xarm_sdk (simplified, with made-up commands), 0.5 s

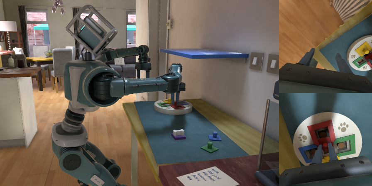R 540 -37 62, 1 0 -100, -99 11 -1, 19. L 442 234 160, 0 0 -100, 42 -91 0, 70. Base. Camera -191 -1193 459, 38 89 -24, 92 -39 0
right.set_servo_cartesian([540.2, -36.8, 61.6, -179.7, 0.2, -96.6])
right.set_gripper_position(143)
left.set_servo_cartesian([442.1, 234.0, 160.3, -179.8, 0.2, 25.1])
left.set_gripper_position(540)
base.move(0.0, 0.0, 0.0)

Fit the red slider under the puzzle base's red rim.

right.set_servo_cartesian([536.0, -68.2, 60.6, -179.9, -0.2, -95.4])
right.set_gripper_position(77)
left.set_servo_cartesian([442.4, 233.9, 160.3, -179.8, 0.2, 25.1])
base.move(-0.1, 0.1, 0.0)
